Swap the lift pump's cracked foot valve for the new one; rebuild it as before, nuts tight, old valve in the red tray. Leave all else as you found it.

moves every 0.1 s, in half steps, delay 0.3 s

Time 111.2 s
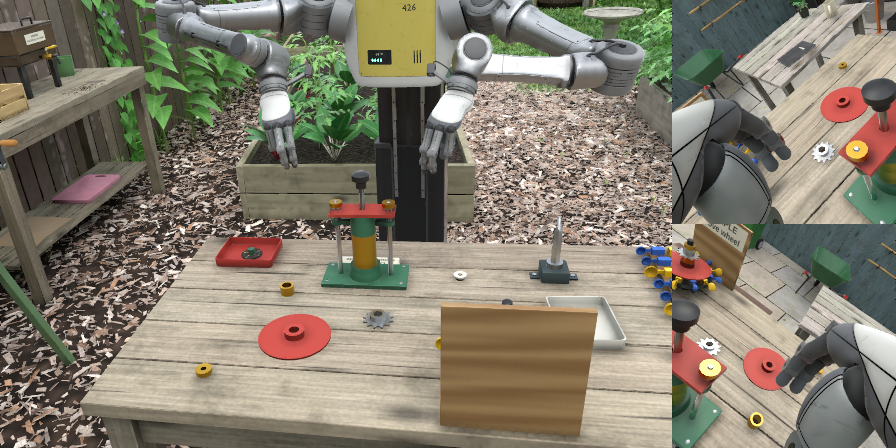C526 R465614575511599499501499400065t512511634i525591635m507593635r489544571e393544655 L547614554490599505546500589065t512489634i525406635m507409635r489457571e652579590

L501498502
hold
hold
hold
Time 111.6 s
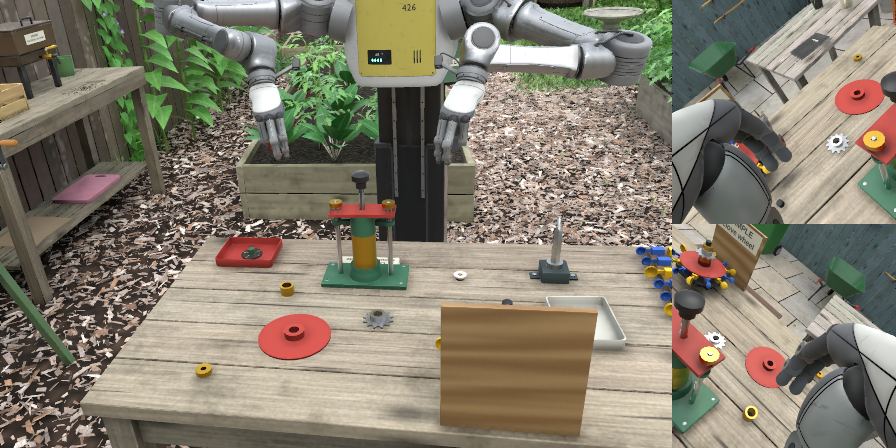C526 R460611578509600500509500400064t512511634i525591635m507592635r489544571e391542661 L553611554492600504542500591064t512489634i525409635m507409635r489457571e655576591

R502500504
R502500504 L502498504
hold
hold
hold
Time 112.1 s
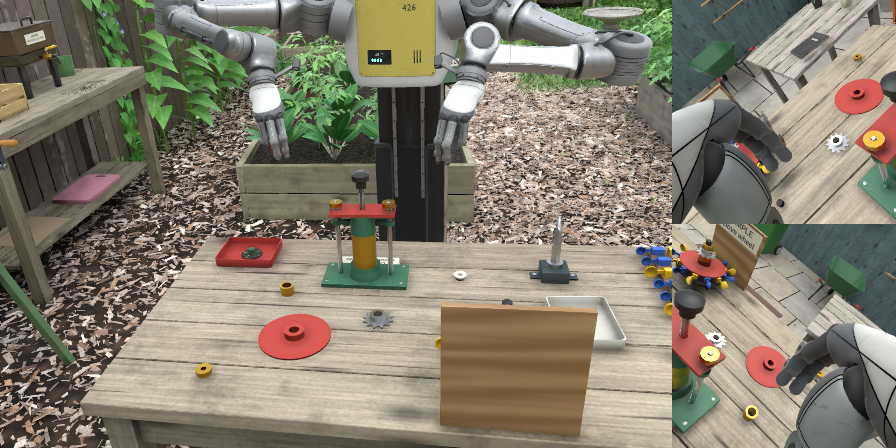C526 R460611578509600501509500400064t512511634i525591635m507591635r489544571e391542661 L553611554492600504542500591064t512489634i525409635m507409635r489457571e655576591

hold
hold
hold
hold
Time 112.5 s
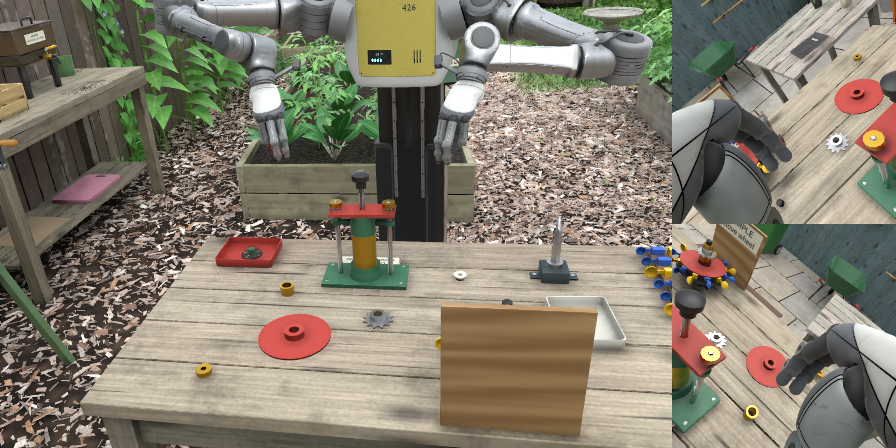C526 R460611578509600501509500400064t512511634i525591635m507591635r489544571e391542661 L553611554492600504542500591064t512489634i525409635m507409635r489457571e655575591

hold
hold
hold
hold
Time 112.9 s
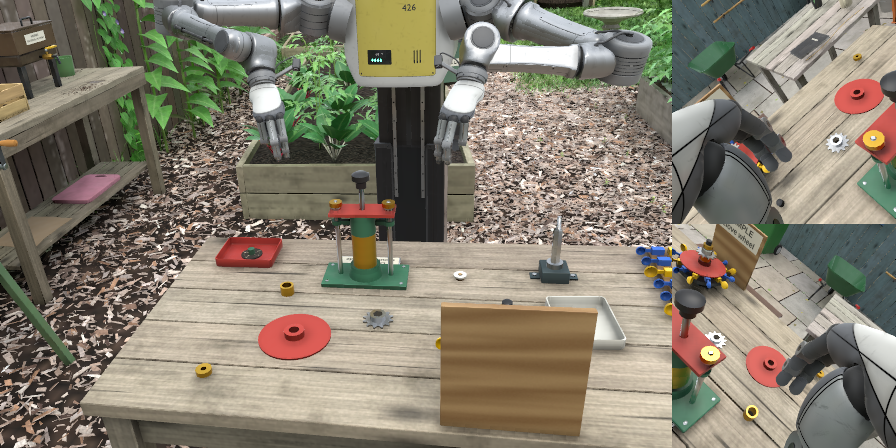C526 R460611578509600501509500400064t512511634i525591635m507591635r489544571e391542661 L553611554492600504542500591064t512489634i525409635m507409635r489457571e655575591

done
